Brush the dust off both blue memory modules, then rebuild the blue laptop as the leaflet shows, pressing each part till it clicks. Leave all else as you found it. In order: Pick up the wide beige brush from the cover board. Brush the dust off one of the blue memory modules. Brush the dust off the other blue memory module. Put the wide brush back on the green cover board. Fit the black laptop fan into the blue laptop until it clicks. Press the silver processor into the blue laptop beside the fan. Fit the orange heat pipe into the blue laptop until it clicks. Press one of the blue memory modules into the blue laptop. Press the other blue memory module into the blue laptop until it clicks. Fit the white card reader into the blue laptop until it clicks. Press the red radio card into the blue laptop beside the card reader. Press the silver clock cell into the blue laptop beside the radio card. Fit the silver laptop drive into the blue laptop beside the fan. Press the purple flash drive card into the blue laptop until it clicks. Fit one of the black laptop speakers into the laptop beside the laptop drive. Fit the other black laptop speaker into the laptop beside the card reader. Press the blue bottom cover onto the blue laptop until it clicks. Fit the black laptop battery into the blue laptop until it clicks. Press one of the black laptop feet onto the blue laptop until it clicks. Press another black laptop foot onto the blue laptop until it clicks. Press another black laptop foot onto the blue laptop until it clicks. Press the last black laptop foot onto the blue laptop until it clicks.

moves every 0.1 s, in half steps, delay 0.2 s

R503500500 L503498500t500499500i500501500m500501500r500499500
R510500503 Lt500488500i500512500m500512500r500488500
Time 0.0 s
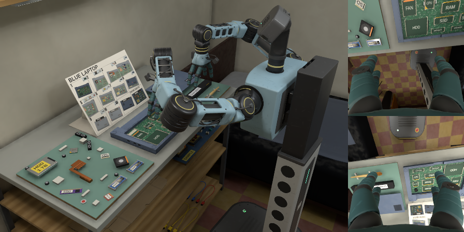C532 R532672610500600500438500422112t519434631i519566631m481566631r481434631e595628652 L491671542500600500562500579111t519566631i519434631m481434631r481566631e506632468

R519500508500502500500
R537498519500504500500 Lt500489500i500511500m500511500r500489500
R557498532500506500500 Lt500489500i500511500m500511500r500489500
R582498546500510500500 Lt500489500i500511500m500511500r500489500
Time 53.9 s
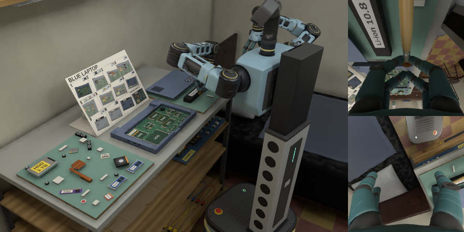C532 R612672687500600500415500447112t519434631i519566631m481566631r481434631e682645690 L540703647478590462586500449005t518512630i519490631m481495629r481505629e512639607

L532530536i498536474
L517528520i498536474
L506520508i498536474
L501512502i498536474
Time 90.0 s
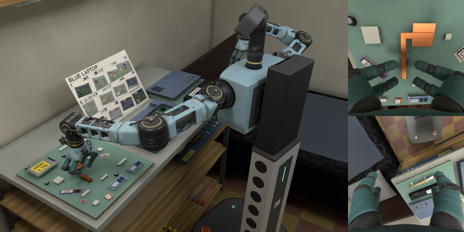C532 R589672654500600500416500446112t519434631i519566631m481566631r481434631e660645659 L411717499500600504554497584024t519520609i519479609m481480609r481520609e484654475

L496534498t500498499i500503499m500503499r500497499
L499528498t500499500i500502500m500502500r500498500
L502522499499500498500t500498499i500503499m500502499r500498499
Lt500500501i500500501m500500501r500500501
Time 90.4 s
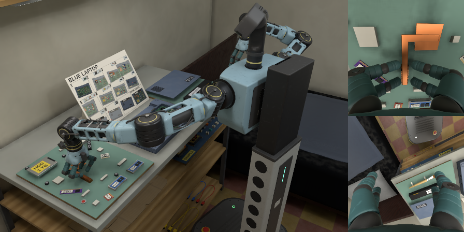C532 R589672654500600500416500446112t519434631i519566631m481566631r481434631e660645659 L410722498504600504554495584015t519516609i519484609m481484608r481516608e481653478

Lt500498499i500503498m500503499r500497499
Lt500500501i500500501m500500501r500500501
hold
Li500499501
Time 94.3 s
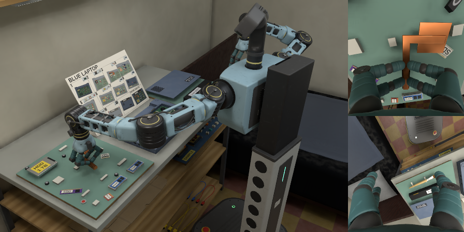C532 R589672654500600500416500446112t519434631i519566631m481566631r481434631e660645659 L418714514503600502573497568002t519509608i519491608m481491608r481509608e483653476

L591498660501582502500
L591500660503584500500e463476553
L591500660503584500500e458468567
L590500655503584500500e453464581
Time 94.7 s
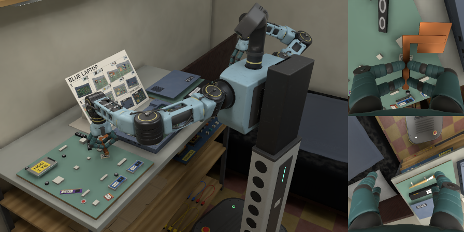C532 R589672654500600500416500446112t519434631i519566631m481566631r481434631e660645659 L432713540501600499596499528002t519509608i519491608m481491608r481509608e479651481

L585500649503584500500e456464584
L579502638503582500500e459466591
L571506624503578500500
L564510607503570500500
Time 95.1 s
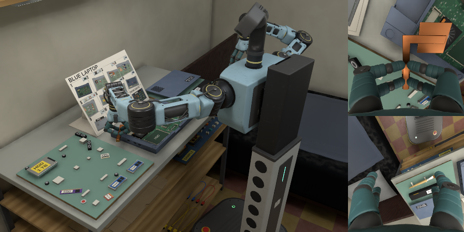C532 R589672655500600500416500446112t519434631i519566631m481566631r481434631e660645659 L445713563500600499599500485002t519509608i519491608m481491608r481509608e472646493

L552518586503556500500
L541524567503542500500
L528528544
L515526526502514499500
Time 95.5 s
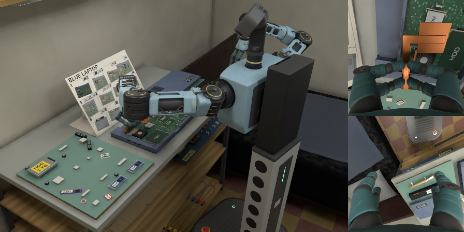C532 R589672655500600500416500446112t519434631i519566631m481566631r481434631e660645659 L452715576499600499590500457002t519509608i519491608m481491608r481509608e468643505

hold
hold
hold
hold
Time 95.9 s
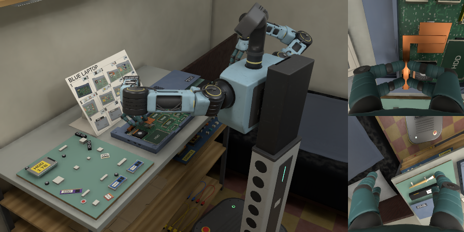C532 R589672655500600500416500446112t519434631i519566631m481566631r481434631e660645659 L455718581500600500586500449002t519509608i519491608m481491608r481509608e468644508

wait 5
L500500497
hold
hold
L500502497
L502506496
L503510498
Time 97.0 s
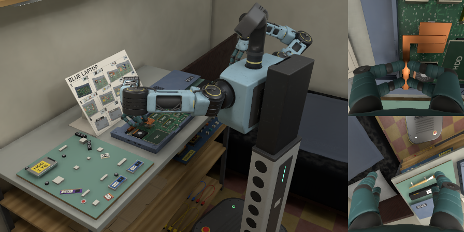C532 R589672655500600500416500446112t519434631i519566631m481566631r481434631e660645659 L454719581500600500586500449002t519509608i519491608m481491608r481509608e468644508

L503512498
L502514499
L502514499
L502516499
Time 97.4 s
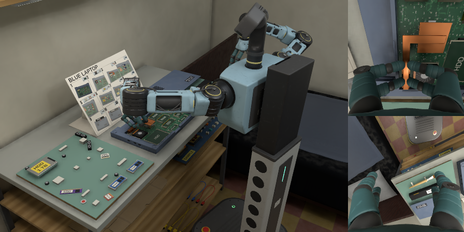C532 R589672655500600500416500446112t519434631i519566631m481566631r481434631e660645659 L455721581500600500586500449002t519509608i519491608m481491608r481509608e468645508

L502516499
L500514497
hold
hold
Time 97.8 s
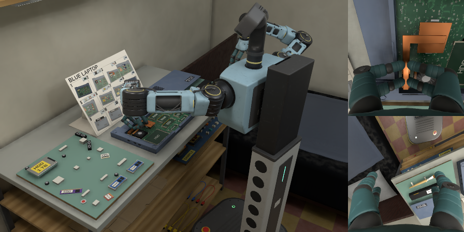C532 R589672655500600500416500446112t519434631i519566631m481566631r481434631e660645659 L455723581500600500586500449002t519509608i519491608m481491608r481509608e467645509

Li500510492m500511491
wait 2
L500498497t500496498i500506496m500506495r500494495
L500494497t500499500i500501500m500501500r500499500
L502490496t500502500i500498500m500498500r500502500
L504486499t500504500i500496500m500496500r500504500
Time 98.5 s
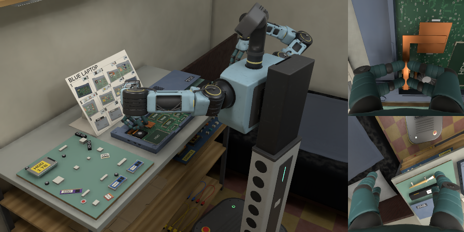C532 R590672655500600500416500446112t519434631i519566631m481566631r481434631e660645659 L455723581500600500586500449002t519509608i519491608m481491608r481509608e467645509

L512486503
L526490511
L538494517e498490514
L549496521t500501501m500499501r500501501e497490520
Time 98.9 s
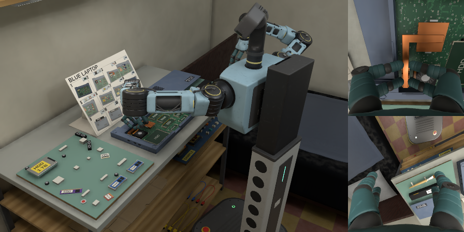C532 R589672654500600500416500446112t519434631i519566631m481566631r481434631e660645659 L456722581500600500586500449009t519513608i519487609m481487608r481513608e467645508

L555498523e497492522
L558500524e497492522
L558500527
L555504523
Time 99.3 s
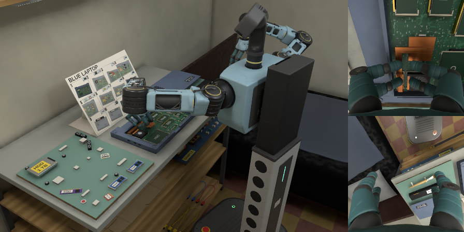C532 R589672655500600500416500446112t519434631i519566631m481566631r481434631e660645659 L462721584500600500586500449010t519514609i519487609m481486609r481513609e467644511

L542512519
L527520509
L514522505
L506522501
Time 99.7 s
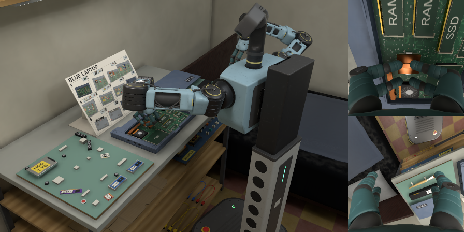C532 R589672655500600500416500446112t519434631i519566631m481566631r481434631e660645659 L470722588500600500586500449011t519514609i519487609m481486609r481514609e467643515

L502522499
L502524499t500501501i500499501r500501501
L502524499
Lt500502502r500502502
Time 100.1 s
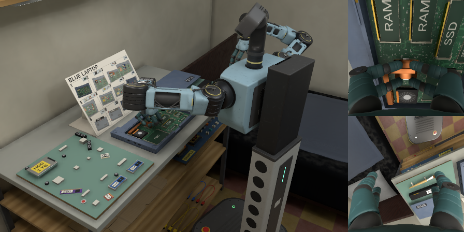C532 R590672654500600500416500446112t519434631i519566631m481566631r481434631e660645659 L471724588500600500586501449010t519513608i519487608m481486608r481513608e466644516

L502522499i500499502
Li500499503m500499503
Lt500502503r500502503
Lt500503503i500498503
L502520499t500510504i500491504m500492504r500510504
L502510499t500514504i500487504m500488504r500514504
L500498497t500516504i500485504m500486504r500516504
L500476487t500515504i500485504m500486504r500516504
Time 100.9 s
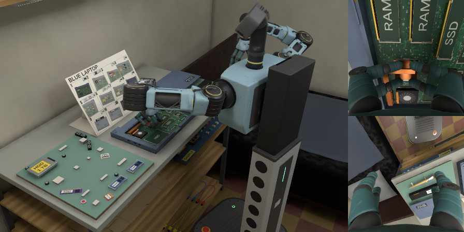C532 R590672654500600500416500446112t519434631i519566631m481566631r481434631e660645659 L471724588500600501586501449015t519516607i519485607m481485607r481515607e466644516

L497458472t500511503i500488503m500488503r500512503
L492450436t500502500r500504501
L490454397t500497498i500502499m500502499r500498499
L486470362t500496498i500504498m500504498r500496498
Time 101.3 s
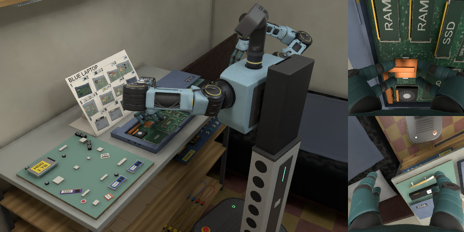C532 R589672655500600500416500446112t519434631i519566631m481566631r481434631e660645659 L470720585500600500586500449037t519527611i519473611m481473611r481527611e467643511

L483484342
L480494332
L480498327
L481500326e621576355
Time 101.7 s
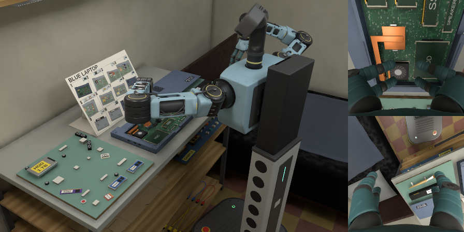C532 R590672655500600500416500446112t519434631i519566631m481566631r481434631e660645659 L468716567500600501586501449031t519523609i519476610m481476609r481524609e475648488

L482500328
L485502338
L488504348497502500500
L487504364
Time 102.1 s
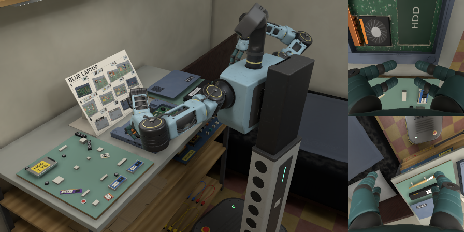C532 R589672654500600500416500446112t519434631i519566631m481566631r481434631e660645659 L465716542500600501586501449030t519523609i519477609m481477609r481523609e493660467

L489504380
L491506399e578522471
L493510418e561516478
L494514442e542516489
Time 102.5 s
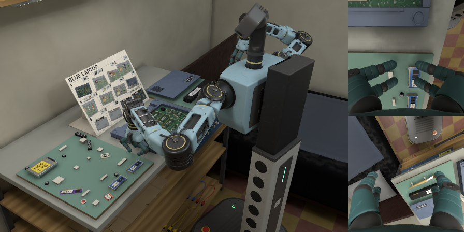C532 R589672654500600500416500446112t519434631i519566631m481566631r481434631e660645659 L462716520500600501585501448030t519523609i519477609m481477609r481523609e509665459

L495516464e524504492
L498514481e512500496
Le506500498
hold
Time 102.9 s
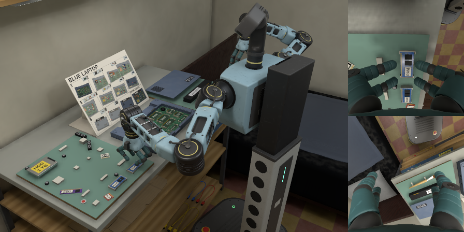C532 R589672654500600500416500446112t519434631i519566631m481566631r481434631e660645659 L461719513500600501585500448030t519523609i519477609m481477609r481523609e514666458

L502500499
hold
hold
L502506499
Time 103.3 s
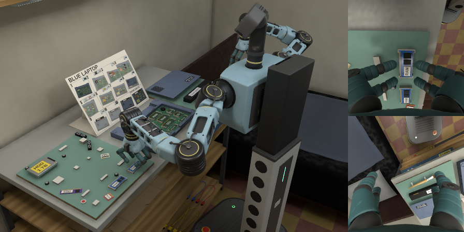C532 R589672654500600500416500446112t519434631i519566631m481566631r481434631e660645659 L461719512500600500585500448030t519523609i519477609m481477609r481523609e515666458

L502512499
L502522499
L503528500
L503526500
L502520499
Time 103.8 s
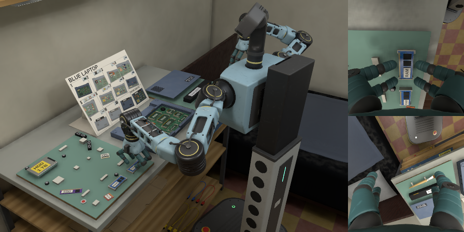C532 R589672654500600500416500446112t519434631i519566631m481566631r481434631e660645659 L461722512500600500585500448030t519523609i519477609m481477609r481523609e515666458

L502512499
hold
hold
hold
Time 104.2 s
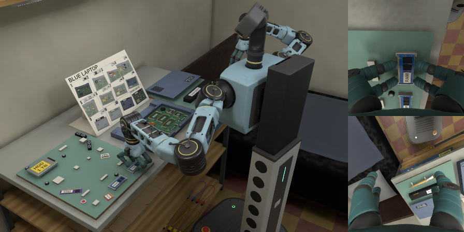C532 R589672654500600500416500446112t519434631i519566631m481566631r481434631e660645659 L462724512500600500585500448030t519523609i519477609m481477609r481523609e515666457

hold
Lt500495500i500505500m500505500r500495500
hold
Lt500495500i500505500m500505500r500495500
Lt500500499i500501500r500495500
Lt500498498i500503498m500503498r500498498
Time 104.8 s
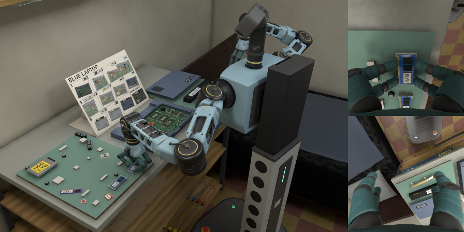C532 R589672654500600500416500446112t519434631i519566631m481566631r481434631e660645659 L462724512500600500585500448022t519519609i519480610m481481609r481519609e515666457

Lt500498498i500504497m500504497r500497497
hold
Lt500498499i500504498m500504498r500497498
Lt500497499r500496498
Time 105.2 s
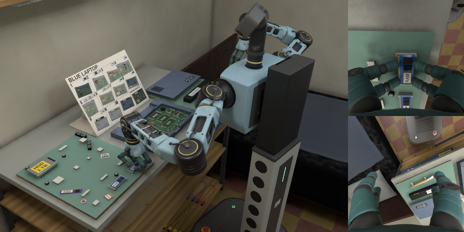C532 R589672655500600500416500446112t519434631i519566631m481566631r481434631e660645659 L462724512500600500585500448019t519518608i519483608m481483608r481518608e515666457

Li500505498m500505498r500495498
Lt500496499
Lt500496498i500506497m500506497r500494497
Li500507496m500507496r500493496
L500496500t500495498
L502484499
L502472513
L507460535
L512460572e446494518
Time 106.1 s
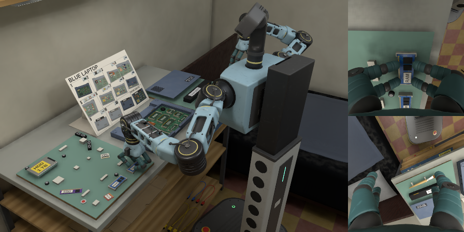C532 R589672654500600500416500446112t519434631i519566631m481566631r481434631e660645659 L462723512500600500585500448018t519517608i519482608m481482608r481517608e515666457

L518468610e414486532
L522480641e383470551
L525490662e362452572
L528494672
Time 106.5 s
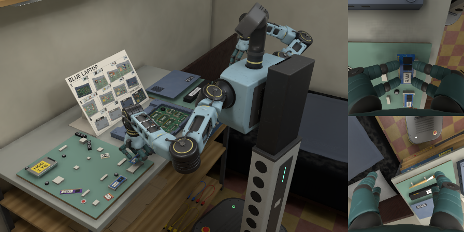C532 R589672654500600500416500446112t519434631i519566631m481566631r481434631e660645659 L463718523500600500585500448018t519517608i519482608m481482608r481517608e504664461

L530498678
L531498680
L534500680
L534500680e406422677
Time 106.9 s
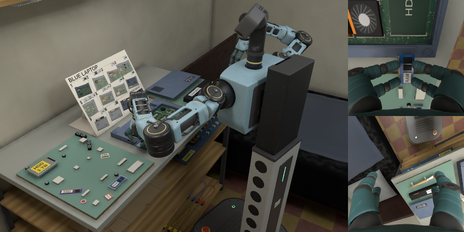C532 R589672655500600500416500446112t519434631i519566631m481566631r481434631e660645659 L467717552500600499586500448018t519517608i519482608m481482608r481517608e481653478

L532500681504498499500e429434692
L531500677e453446689
L531500670
L527500655
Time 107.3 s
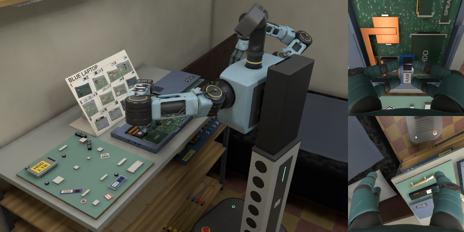C532 R589672655500600500416500446112t519434631i519566631m481566631r481434631e660645659 L471717576500600498586499449018t519517608i519482608m481482608r481517608e468642506

L527504638
L521506617
L517512595
L513516570
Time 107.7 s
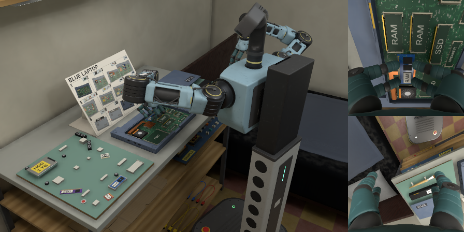C532 R589672655500600500416500446112t519434631i519566631m481566631r481434631e660645659 L475717601500600499586500449018t519517608i519482608m481482608r481517608e467640529

L508520544
L504518525
hold
hold
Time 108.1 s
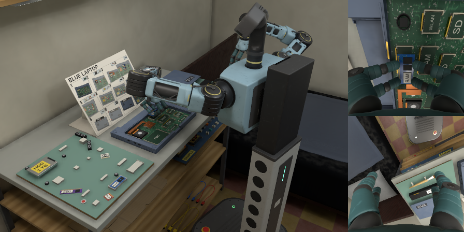C532 R590672655500600500416500446112t519434631i519566631m481566631r481434631e660645659 L476720610500600500586500449018t519517608i519482608m481482608r481517608e468641538

hold
hold
L500500497
Lt500495496i500507496
hold
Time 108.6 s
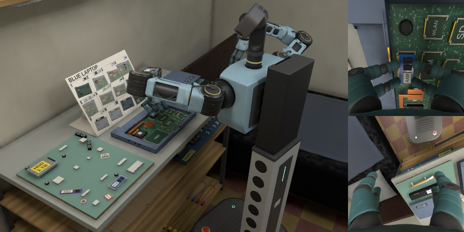C532 R590672655500600500416500446112t519434631i519566631m481566631r481434631e660645659 L476721611500600500586500449018t519517608i519482608m481482608r481517608e469642538

hold
L500502497
L500506497
L502510496
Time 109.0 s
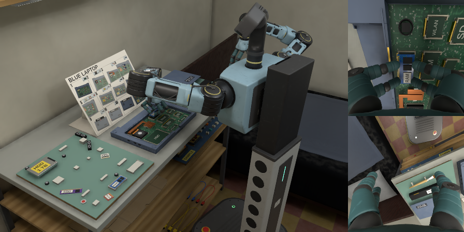C532 R590672655500600500416500446112t519434631i519566631m481566631r481434631e660645659 L476721611500600500586500449018t519517608i519482608m481482609r481517608e469642538

L502514496
L502516496
L500516497
L500516497
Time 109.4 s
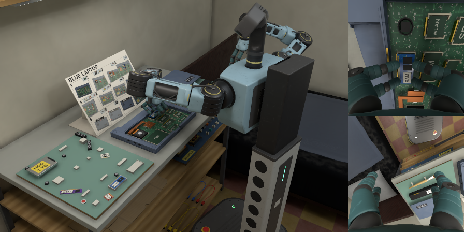C532 R590672655500600500416500446112t519434631i519566631m481566631r481434631e660645659 L477723610500600500586500449018t519517608i519482608m481482609r481517608e468643538

L500514497
L500516497
L500520497
L500524497e502506509
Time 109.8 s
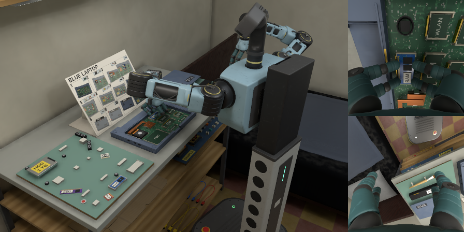C532 R590672655500600500416500446112t519434631i519566631m481566631r481434631e660645659 L477724610499600501586501449018t519517608i519482608m481482608r481517608e468643538

L500526497t500496498
hold
hold
hold
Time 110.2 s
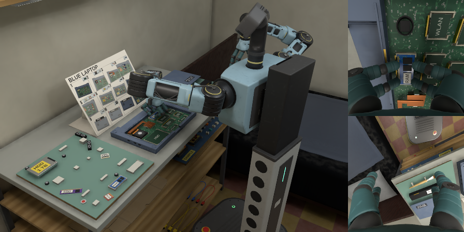C532 R590672654500600500416500446112t519434631i519566631m481566631r481434631e660645659 L477725610499600501586501449019t519517607i519482607m481482607r481517607e469643539

L500528497
L500532497
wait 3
L500518497t500498500i500504499m500504499r500497499
L499504496t500500501i500500501m500500501r500500501
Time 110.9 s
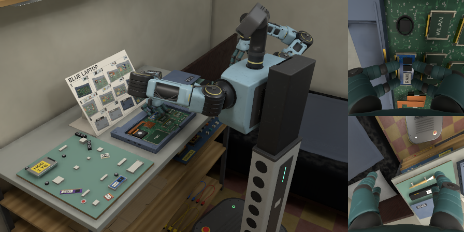C532 R590672654500600500416500446112t519434631i519566631m481566631r481434631e660645659 L477725610499600501586501449019t519517607i519482607m481482607r481517606e468643539

L497478490t500502500i500498500m500498500r500502500
L493452475t500503500i500497500m500497500r500503500
L486440435
L478440391t500503501i500498501m500498501r500503501e490472387
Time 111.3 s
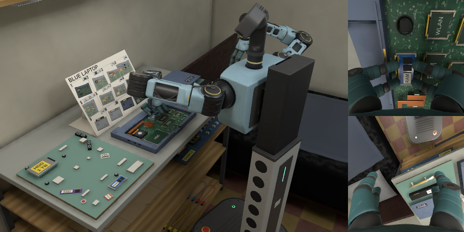C532 R589672655500600500416500446112t519434631i519566631m481566631r481434631e660645659 L476722609500600500586500449023t519519607i519480607m481480607r481519607e468643537

L469460353i500498501m500498501e494486354
L462478333i500498502m500498502r500502502e506502335
L459492323t500501501
L461498319
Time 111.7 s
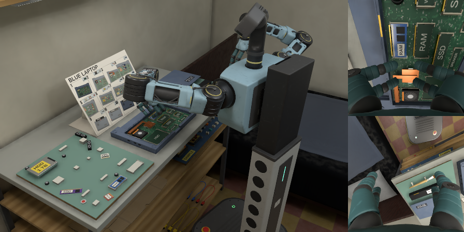C532 R590672655500600500416500446112t519434631i519566631m481566631r481434631e660645659 L472716592499600501586501449026t519521608i519479608m481478608r481521608e467640518

L461500316t500501501r500501501
L461500316
L461500316
L461500316
